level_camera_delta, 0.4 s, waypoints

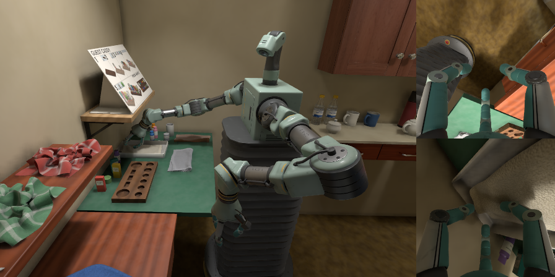R -468 655 1288, -62 79 0, 39 31 -86, 52, tips 0 -32 147, 34 19 148, -27 16 147. L 76 607 554, 0 100 0, -44 0 -90, 60, tips 0 38 146, 33 -19 146, -33 -19 146. Base. Camera 1511, 2 43 90, 100 -4 0

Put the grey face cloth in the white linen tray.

R636450500493509505511t500493500i500501499m494504500 L501500501500500500499t500500500i500500500m500500500 B500500500
